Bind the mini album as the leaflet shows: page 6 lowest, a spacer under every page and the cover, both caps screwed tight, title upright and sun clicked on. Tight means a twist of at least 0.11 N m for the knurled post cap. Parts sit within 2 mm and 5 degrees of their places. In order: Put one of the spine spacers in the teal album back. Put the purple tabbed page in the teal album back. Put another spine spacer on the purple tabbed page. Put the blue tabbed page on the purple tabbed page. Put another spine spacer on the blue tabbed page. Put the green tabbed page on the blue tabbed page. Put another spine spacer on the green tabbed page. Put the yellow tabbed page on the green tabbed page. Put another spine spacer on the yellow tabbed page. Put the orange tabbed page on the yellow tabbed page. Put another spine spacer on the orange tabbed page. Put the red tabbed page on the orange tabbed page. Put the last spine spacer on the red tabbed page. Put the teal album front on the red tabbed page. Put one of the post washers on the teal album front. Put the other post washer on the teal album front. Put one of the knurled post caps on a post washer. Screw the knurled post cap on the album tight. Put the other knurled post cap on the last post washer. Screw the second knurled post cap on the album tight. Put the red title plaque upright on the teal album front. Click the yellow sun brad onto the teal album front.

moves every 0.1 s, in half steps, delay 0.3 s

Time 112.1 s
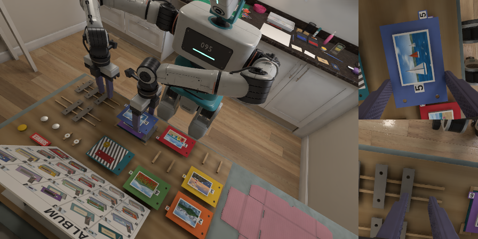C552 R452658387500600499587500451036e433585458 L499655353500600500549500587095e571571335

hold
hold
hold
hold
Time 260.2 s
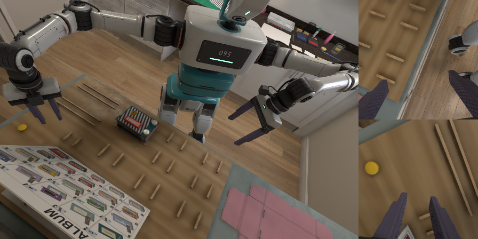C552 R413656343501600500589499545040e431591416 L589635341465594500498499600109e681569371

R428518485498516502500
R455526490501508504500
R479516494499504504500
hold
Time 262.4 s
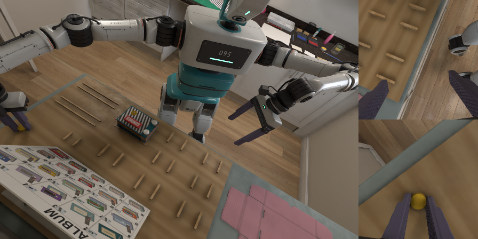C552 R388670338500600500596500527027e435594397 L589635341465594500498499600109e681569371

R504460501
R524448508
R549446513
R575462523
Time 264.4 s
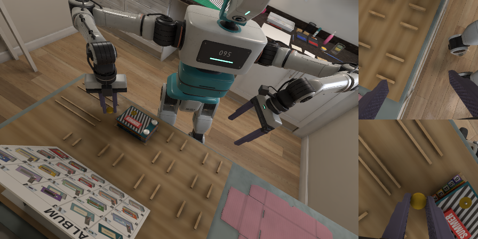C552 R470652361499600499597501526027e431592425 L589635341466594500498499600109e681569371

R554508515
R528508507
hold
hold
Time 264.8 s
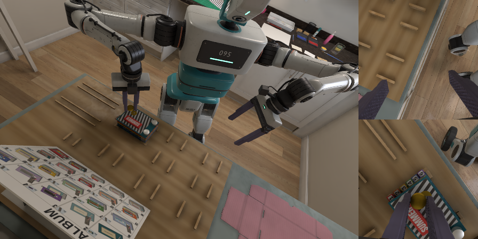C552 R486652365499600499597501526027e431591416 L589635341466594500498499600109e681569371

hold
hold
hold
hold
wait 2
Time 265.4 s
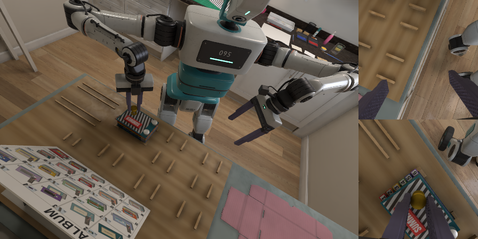C552 R487652365500600500597500526027e431591415 L589635341465594500498499600109e681569371

R502516500500502500500
R502530498
R500528498
R500520500
R500514500
R500512500
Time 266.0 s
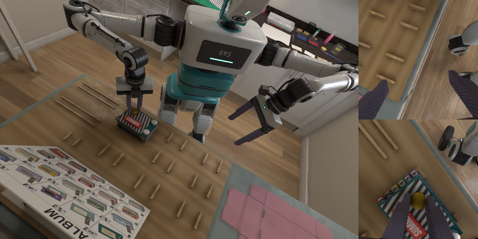C552 R488657365500600500597500525027e431591415 L589635341465594500498499600109e681569371

R500508500
hold
hold
R500502500
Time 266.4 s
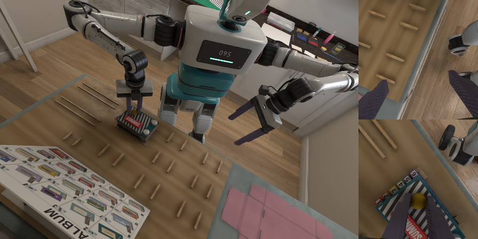C552 R488659365500600499597500525027e431592415 L589635341465594500498499600109e681569371

R500498500
R500496500
R500496500
hold
hold
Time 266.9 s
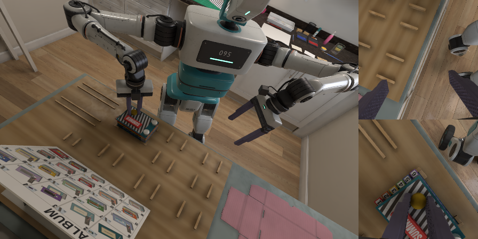C552 R488658365500600500597500525027e431592415 L589635341465594500498499600109e681569371

hold
R500486500
R500474500
R500472502
R500478500
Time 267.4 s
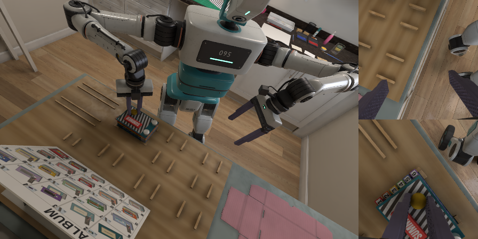C552 R488658365500600500597500525027e431591415 L589635341465594500498499600109e681569371

R498488500
hold
R500500500
hold
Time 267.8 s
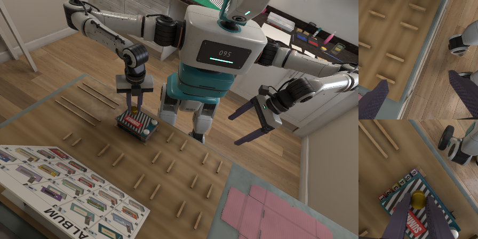C552 R487653365500600499597500525027e431591415 L589635341465594500498499600109e681569371

R502502500
R502516500
R500530500
R500528500
R500518500
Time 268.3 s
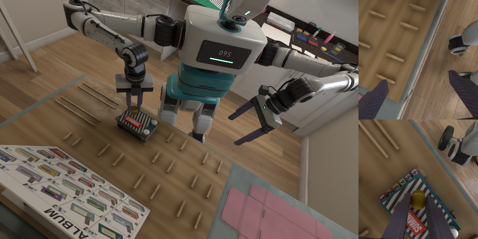C552 R488654365500600500597500525027e431591415 L589635341465594500498499600109e681569371

R500514502
R500514500
R500510500
hold
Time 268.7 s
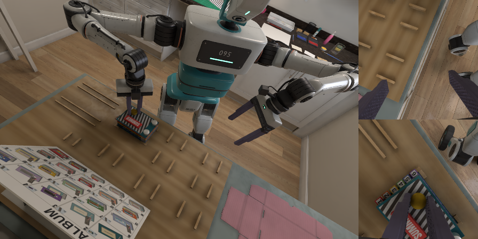C552 R488658365500600500597500525027e431592415 L589635341465594500498499600109e681569371

hold
R500502500
R500498500
R500496500
R500496500
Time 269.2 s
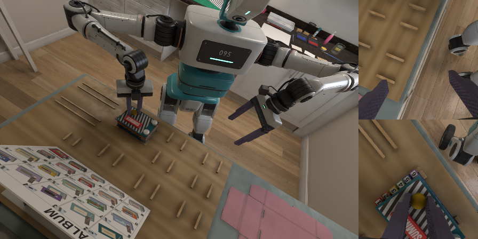C552 R488659365500600499597500525027e431592415 L589635341465594500498499600109e681569371

hold
R500498500
hold
hold
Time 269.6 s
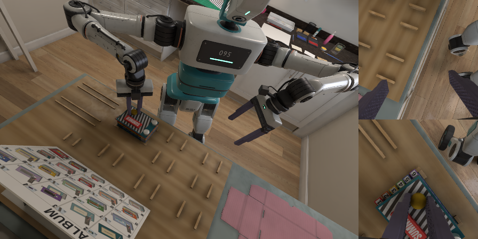C552 R488658365500600500597500525027e431592415 L589635341465594500498499600109e681569371

hold
R500488500
R498476500
R498472500
R500478500
R500486500
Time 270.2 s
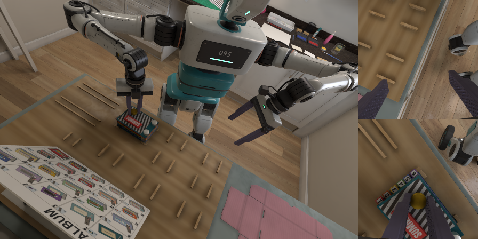C552 R488656365500600499597500525027e431591415 L589635341465594500498499600109e681569371

hold
hold
hold
R500518502
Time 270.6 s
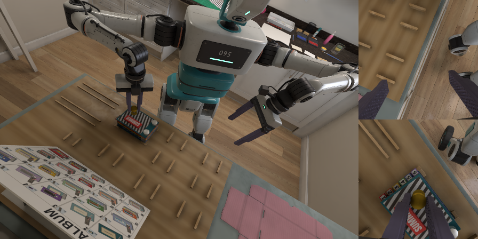C552 R487652365500600500597500525027e431591415 L589635341465594500498499600109e681569371

R502532502
R500530500
R500522500
R500516500
R500514500
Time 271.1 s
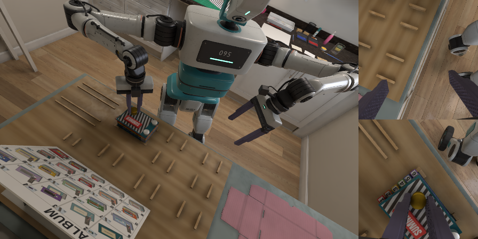C552 R488656365500600500597500525027e431591415 L589635341465594500498499600109e681569371

hold
hold
R500502502
R500496502502500502515
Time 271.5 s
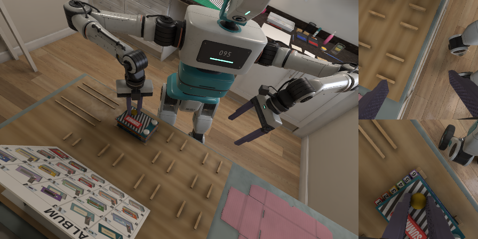C552 R488659365500600499597500525027e431592415 L589635341465594500498499600109e681569371

R500496502502500500510
hold
R498498500500500500500
hold
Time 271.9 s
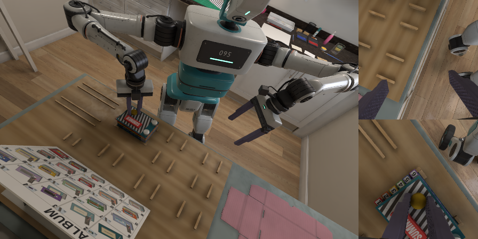C552 R488659365500600500597500525027e431592415 L589635341465594500498499600109e681569371

R500490498
R500480500
R500478500
R500482500
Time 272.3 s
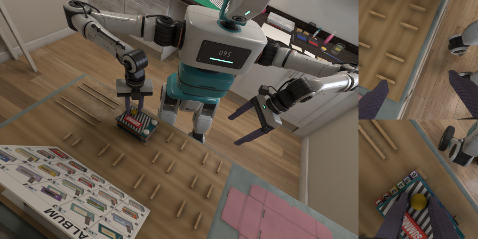C552 R487658366500600500597500525037e431592415 L589635341465594500498499600109e681569371

hold
R500498500
hold
R500500500500500500471
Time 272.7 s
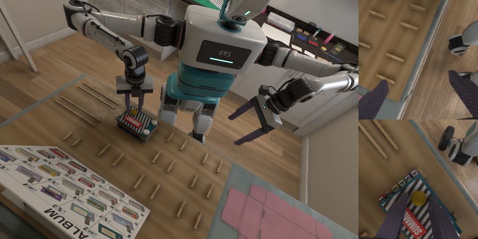C552 R487654365500600500597500525037e431591415 L589635341465594500498499600109e681569371

hold
hold
hold
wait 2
R500504500
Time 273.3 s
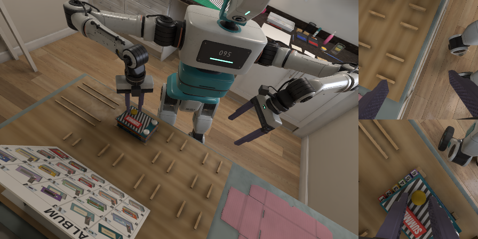C552 R487654365500600500597500525027e431591415 L589635341465594500498499600109e681569371

R500514500
R500520500
R500520500
hold
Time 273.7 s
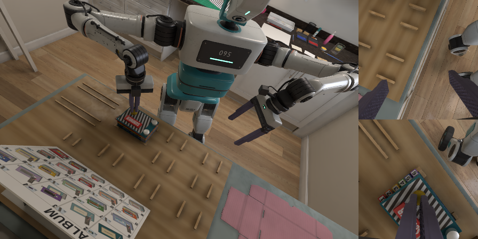C552 R487655365500600500597500525006e431591415 L589635341465594500498499600109e681569371

R500500500
R500490500
R500486500
R502486502500500500531
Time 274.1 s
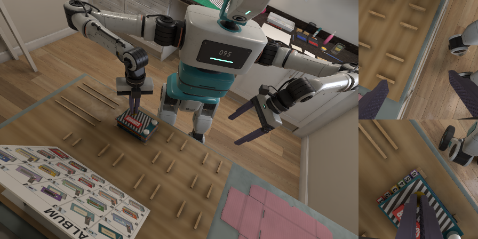C552 R487656365500600500597500525006e431591415 L589635341465594500498499600109e681569371

hold
hold
hold
hold
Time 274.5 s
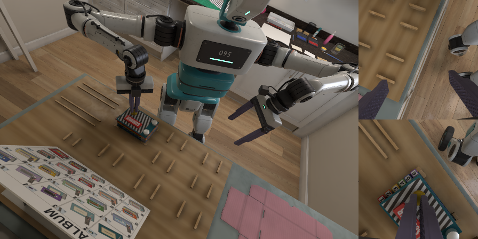C552 R488654366500600500597500525006e431591415 L589635341465594500498499600109e681569371

hold
R500506498
R500516498
R500520500
R498520502
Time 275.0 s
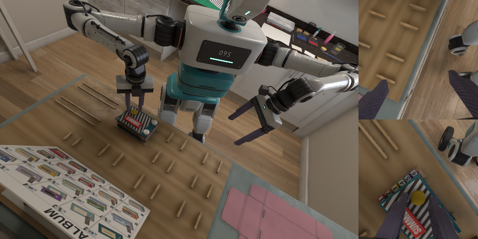C552 R488654366500600500597500525037e431591415 L589635341465594500498499600109e681569371

R500514500
R500506500
hold
R500500500500500500463
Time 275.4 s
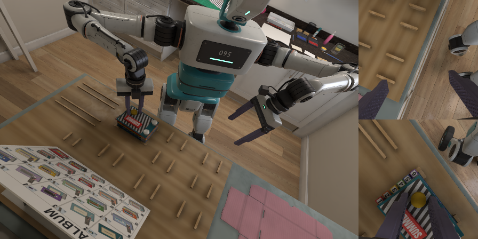C552 R488658365500600500597500525037e431592415 L589635341465594500498499600109e681569371

hold
hold
hold
hold
hold
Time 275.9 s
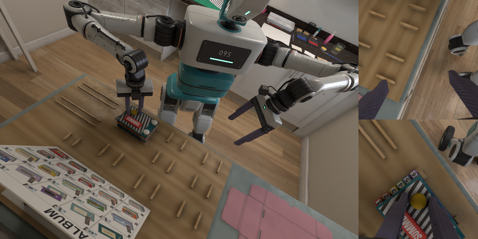C552 R488658365500600500597500525030e431592415 L589635341465594500498499600109e681569371

hold
R500504500
R500508500
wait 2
R500504500
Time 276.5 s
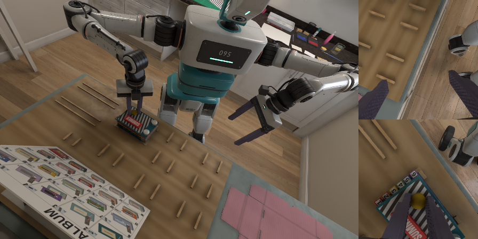C552 R488659365500600500597500525027e431592415 L589635341465594500498499600109e681569371

R500500500
R500498500
R500496500
hold
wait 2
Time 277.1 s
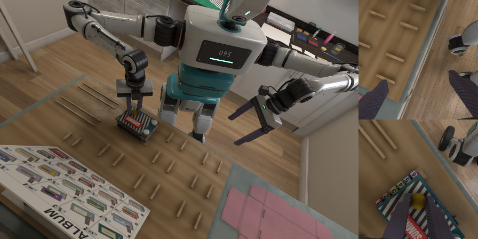C552 R488658365500600500597500525027e431592415 L589635341465594500498499600109e681569371

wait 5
R500502500
R500506500500500500514
R500504500500500500510
R500502500
hold
hold
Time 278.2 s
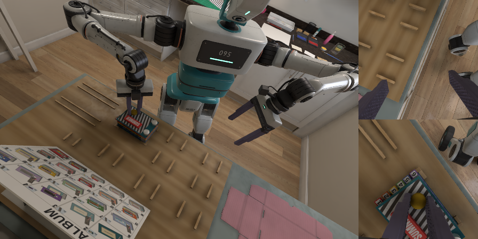C552 R488659365500600500597500525027e431592415 L589635341465594500498499600109e681569371

hold
R500498500
R500482500
R498464502
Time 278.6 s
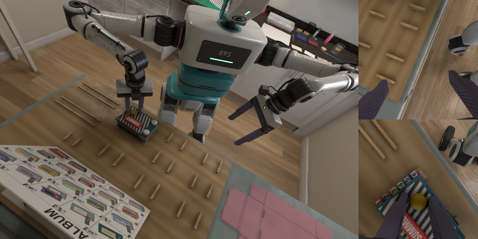C552 R488659365500600500597500525037e431592415 L589635341465594500498499600109e681569371

R488442510
R473428519
R454428535
R441436545
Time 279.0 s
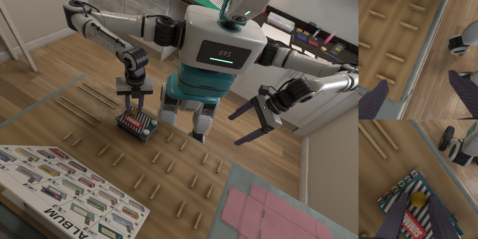C552 R487653366500600500597500525037e431591416 L589635341465594500498499600109e681569371

R448452540
R463468529
R480484514
R492494503
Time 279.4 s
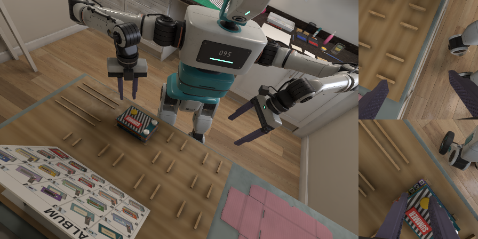C552 R477638373500600499597500525037e431592431 L589635341465594500498499600109e681569371

hold
R500500500
hold
hold
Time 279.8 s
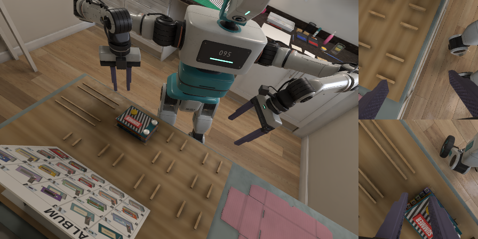C552 R474635376500600500597500525037e432592433 L589635341465594500498499600109e681569371

hold
hold
hold
hold
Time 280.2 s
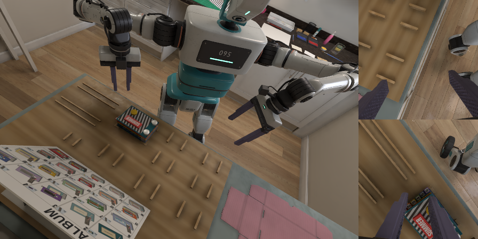C552 R474635376500600500597500525037e431592433 L589635341465594500498499600109e681569371

hold
hold
hold
hold
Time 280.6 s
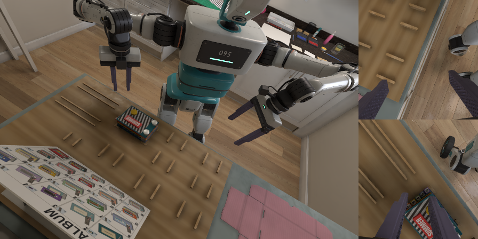C552 R474635376500600500597500525037e432592433 L589635341465594500498499600109e681569371

done
